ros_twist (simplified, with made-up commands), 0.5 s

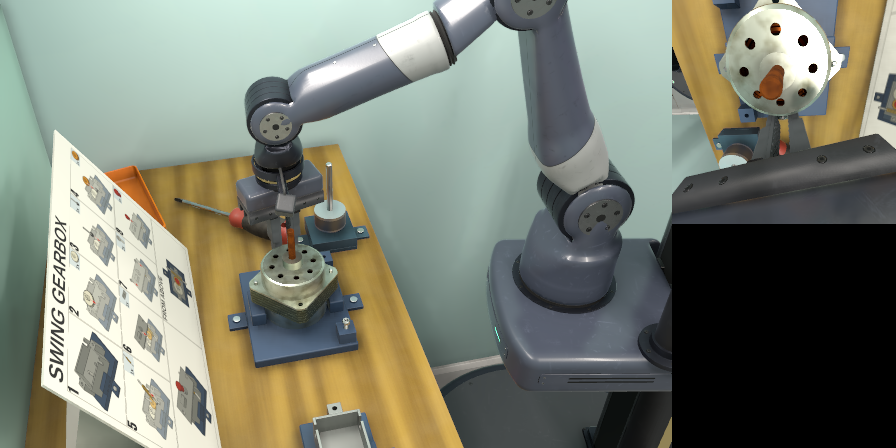R 504 67 83, -1 0 -100, 89 45 -1, 14. Base. Camera 417 885 791, 1 -77 -63, -100 0 -1

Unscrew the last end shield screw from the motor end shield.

twist: {linear: {x: -0.007, y: 0.000, z: 0.000}, angular: {x: -0.02, y: -0.01, z: -1.07}}
gripper: {position: 0.007}
cmd_vel: {linear: {x: 0.000, y: 0.000}, angular: {z: 0.000}}
